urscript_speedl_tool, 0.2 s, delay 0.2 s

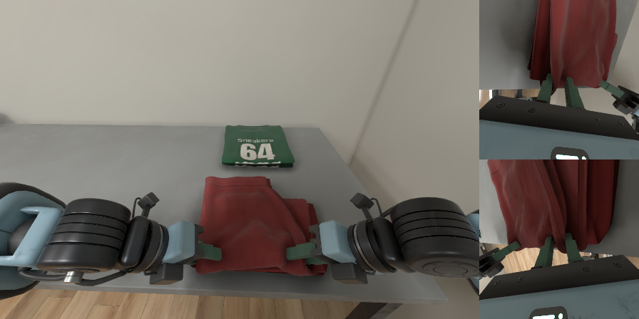R 117 362 193, -54 78 30, 82 57 0, 24. L -60 359 190, 56 78 30, 82 -58 -2, 24. Base. Head 0 34. Camera 420, 0 56 83, 100 0 0

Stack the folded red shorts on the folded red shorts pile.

speedl(in_tool([0.018, 0.034, -0.057, 0.00, 0.00, 0.00]), a=5) # right
rq_move(200) # right
speedl(in_tool([0.018, -0.033, -0.055, 0.00, 0.00, 0.00]), a=5) # left
rq_move(200) # left
set_base([0.000, 0.000, 0.00])
set_head([0.00, 0.00])
